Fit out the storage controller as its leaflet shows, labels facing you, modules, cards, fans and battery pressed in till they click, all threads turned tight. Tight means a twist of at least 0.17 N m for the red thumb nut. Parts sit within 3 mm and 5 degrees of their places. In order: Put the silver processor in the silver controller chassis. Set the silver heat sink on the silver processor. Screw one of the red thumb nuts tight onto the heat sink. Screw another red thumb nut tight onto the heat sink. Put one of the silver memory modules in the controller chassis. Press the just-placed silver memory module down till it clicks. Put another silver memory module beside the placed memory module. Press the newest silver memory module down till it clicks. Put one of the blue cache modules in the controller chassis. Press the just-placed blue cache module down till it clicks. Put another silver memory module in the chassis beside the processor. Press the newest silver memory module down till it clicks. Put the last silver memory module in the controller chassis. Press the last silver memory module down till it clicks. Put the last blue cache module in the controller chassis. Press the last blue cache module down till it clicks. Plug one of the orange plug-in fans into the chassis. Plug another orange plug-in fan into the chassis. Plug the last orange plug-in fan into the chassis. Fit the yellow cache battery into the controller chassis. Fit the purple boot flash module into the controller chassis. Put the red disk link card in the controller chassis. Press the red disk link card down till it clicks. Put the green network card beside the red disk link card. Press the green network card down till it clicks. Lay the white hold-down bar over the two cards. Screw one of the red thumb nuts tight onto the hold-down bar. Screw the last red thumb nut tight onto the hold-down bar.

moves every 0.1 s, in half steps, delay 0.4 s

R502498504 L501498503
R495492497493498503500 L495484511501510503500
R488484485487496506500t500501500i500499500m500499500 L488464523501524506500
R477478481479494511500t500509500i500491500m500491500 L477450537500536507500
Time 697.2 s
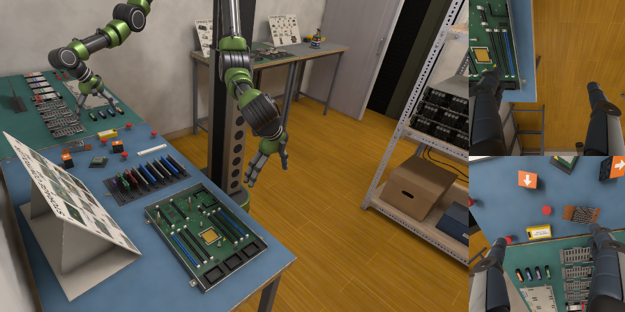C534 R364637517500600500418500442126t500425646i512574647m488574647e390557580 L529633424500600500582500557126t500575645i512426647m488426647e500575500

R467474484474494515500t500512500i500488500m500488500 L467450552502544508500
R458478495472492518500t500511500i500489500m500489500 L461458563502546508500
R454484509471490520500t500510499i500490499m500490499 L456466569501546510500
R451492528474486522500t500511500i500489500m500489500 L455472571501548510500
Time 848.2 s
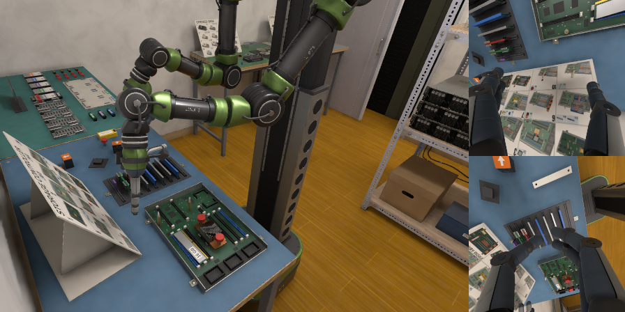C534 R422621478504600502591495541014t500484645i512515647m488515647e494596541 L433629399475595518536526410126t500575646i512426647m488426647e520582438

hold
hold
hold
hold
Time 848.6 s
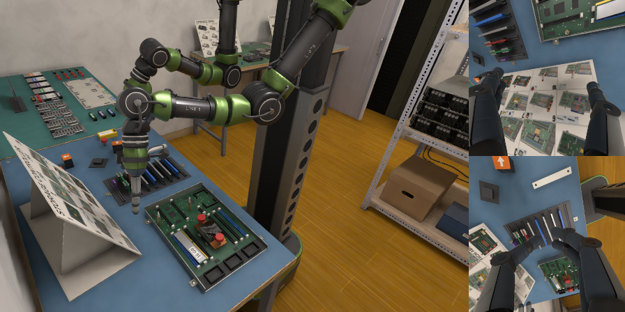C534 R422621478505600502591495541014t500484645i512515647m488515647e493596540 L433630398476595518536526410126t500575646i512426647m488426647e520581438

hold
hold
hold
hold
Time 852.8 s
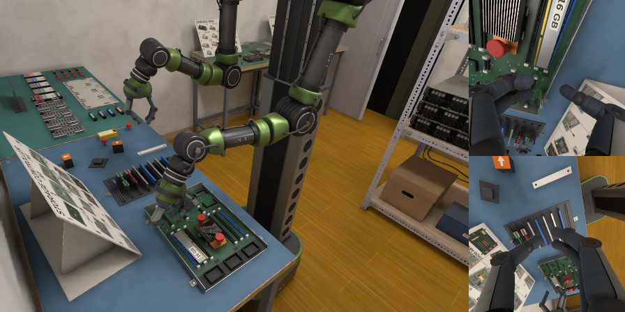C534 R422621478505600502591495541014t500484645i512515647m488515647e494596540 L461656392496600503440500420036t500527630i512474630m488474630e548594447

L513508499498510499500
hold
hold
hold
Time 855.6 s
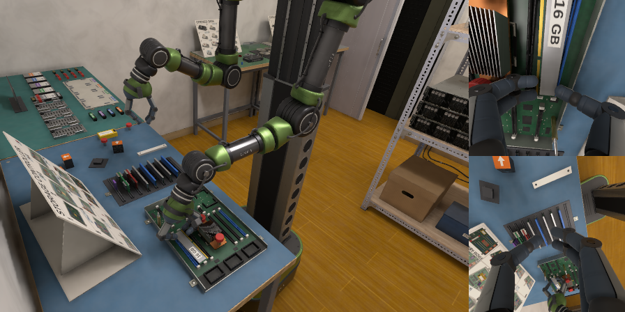C534 R422621478504600502591495541014t500484645i512515647m488515647e494596540 L466670391501600500427501432025t500521627i512479629m488479629e550594447

Li500497501
hold
hold
L507506507i500498500
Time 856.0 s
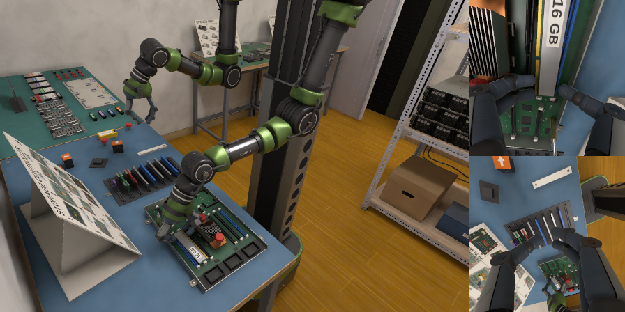C534 R422621478505600502591495541014t500484645i512515647m488515647e494596540 L466671391501600500427501432032t500525630i512476631m488476630e550594447

L509506508
L509508508
Li500498500
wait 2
L506502506
L501494503i500499500
L501492503498492503500t500496498i500502499m500502499
L501490503498488503500t500491496i500506498m500506498
L502492504t500487493i500509496m500509496
L503498502t500502501i500499501m500500501
L503504502
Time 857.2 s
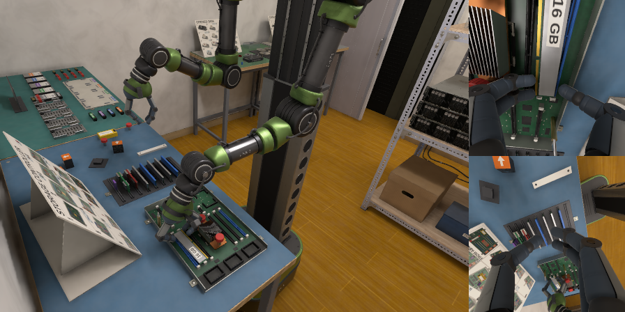C534 R422621478505600502591495541014t500484645i512515647m488515647e494596540 L466671391502600501427502432032t500525629i512476630m488476630e549594447

L502506501t500508505m500495503
L503508502500498500500i500496502
L503510502t500501501i500497501
L505510503
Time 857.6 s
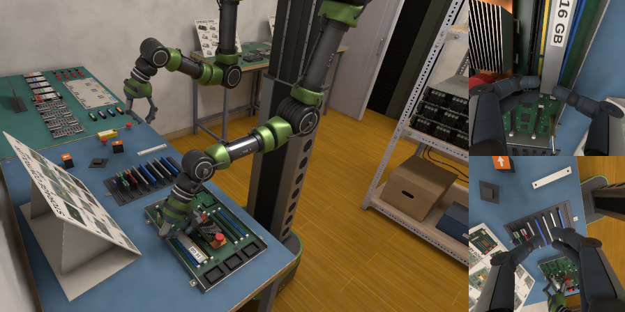C534 R422621478504600502591495541014t500484645i512515647m488515647e494596540 L466670392500600500430500429019t500518626i512482629m488481629e550594448

Li500498501
hold
hold
hold
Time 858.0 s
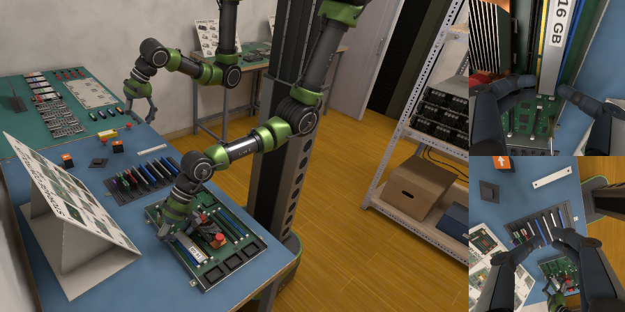C534 R422621478504600502591495541014t500484645i512515647m488515647e494596540 L465670391501600501430501428029t500524630i512478631m488478630e549594447

L503496502
L502484501500502500500i500499500
L502472501500508500500
L504458500500514500500
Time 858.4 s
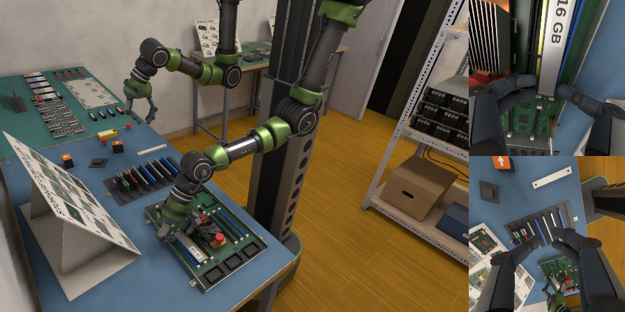C534 R422621478504600502591495541014t500484645i512515647m488515647e494596540 L465671391501600501430501428029t500524630i512477631m488478630e549594447

L506442502i500501499
L506430502
L504426500
L503432502
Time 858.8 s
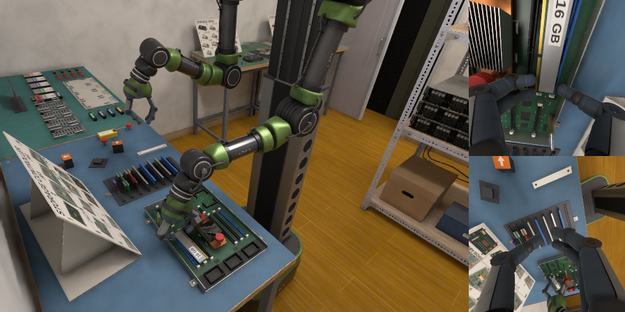C534 R422621478505600502591495541014t500484645i512515647m488515647e494596540 L465668391501600501429502430030t500524630i512476631m488477631e549594447

L503454502
L502474501
hold
hold
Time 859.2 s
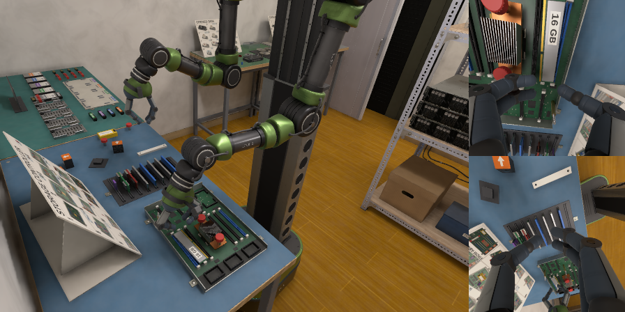C534 R422621478505600502591495541014t500484645i512515647m488515647e494596540 L466658391501600501426502433029t500524630i512477630m488477631e551595448

L502498501
hold
Lt500502502i500498502m500498502
Lt500513511i500488511m500487511
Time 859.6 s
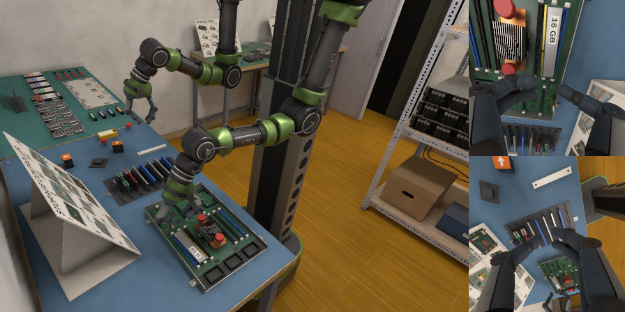C534 R422621478505600502591495541014t500484645i512515647m488515647e494596540 L466653391501600501426502433029t500524630i512477630m488477631e552595448

Lt500532517i500469517m500469517
Lt500544514i500460515m500460514
Lt500538506i500465507m500465506
hold
Lt500510498i500487498m500487498
Lm500493499
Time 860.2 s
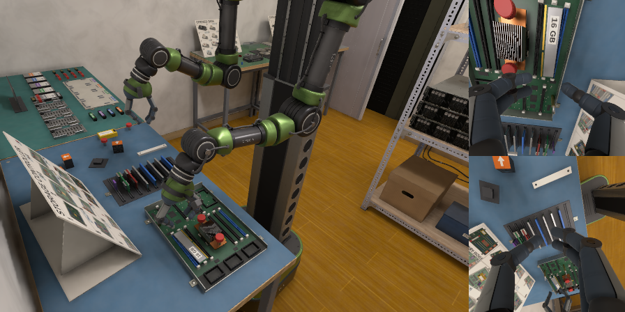C534 R422621478504600502591495541014t500484645i512515647m488515647e494596540 L466653391501600501426502433053t500536640i512466641m488465641e552595448

hold
Lt500491500i500509500m500510500
Lt500488500i500512500m500512500
Lt500488500i500511500m500511500
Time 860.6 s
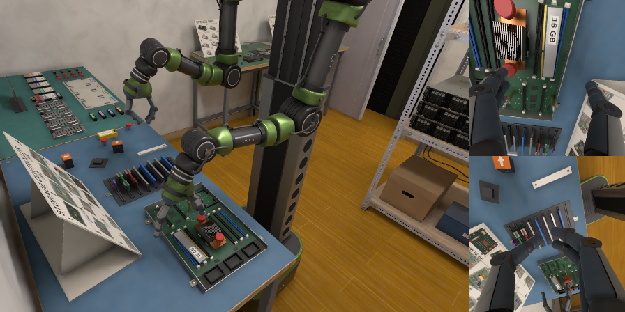C534 R422621478504600502591495541014t500484645i512515647m488515647e494596540 L466653391501600501426502433126t500573646i512430648m488431647e552595448

Lt500489499i500510499m500510499
Lt500489500i500511500m500511500
Lt500488500i500511500m500511500
Lt500488500i500512500m500512500
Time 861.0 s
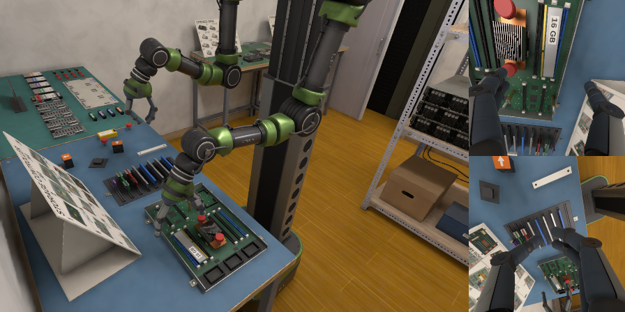C534 R422621478504600502591495541014t500484645i512515647m488515647e494596540 L466653391501600501426502433116t500568646i512434647m488435647e552595448

Lt500488500i500511500m500512500
Lt500488500i500511500m500512500
Lt500488500i500512500m500512500
Lt500488500i500512500m500512500
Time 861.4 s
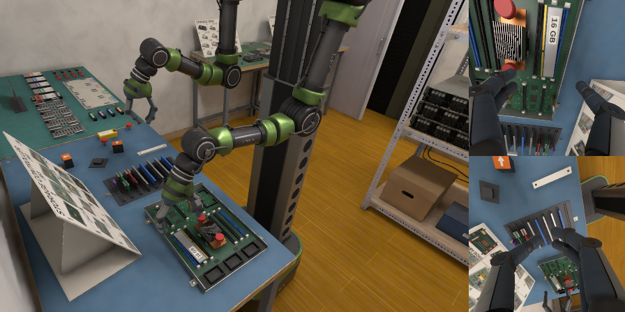C534 R422621478504600502591495541014t500484645i512515647m488515647e494596540 L466653391501600501426502433090t500554645i512447647m488447647e552595448

Lt500488500i500512500m500512500
Lt500489500i500512500m500511500
Lt500490498i500508499m500508499
Lt500497500i500503500m500503500
